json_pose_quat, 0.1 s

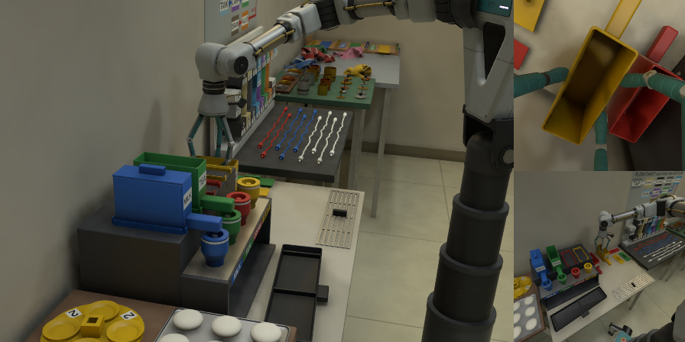R 566 -412 153, 0 1 -100, 38 92 1, 59, tips 0 -46 199, 26 17 198, -26 18 198. Base. Camera 765 1079 742, -20 -91 -37, -98 20 3
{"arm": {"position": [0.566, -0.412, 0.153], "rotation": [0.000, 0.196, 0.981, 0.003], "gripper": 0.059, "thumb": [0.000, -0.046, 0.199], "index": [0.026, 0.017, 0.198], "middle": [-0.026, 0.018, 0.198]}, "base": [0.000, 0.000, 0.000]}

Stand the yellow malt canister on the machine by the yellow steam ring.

{"arm": {"position": [0.567, -0.403, 0.222], "rotation": [-0.002, 0.200, 0.980, 0.004], "gripper": 0.044, "thumb": [0.000, -0.020, 0.195], "index": [0.024, -0.002, 0.195], "middle": [-0.023, -0.002, 0.195]}}
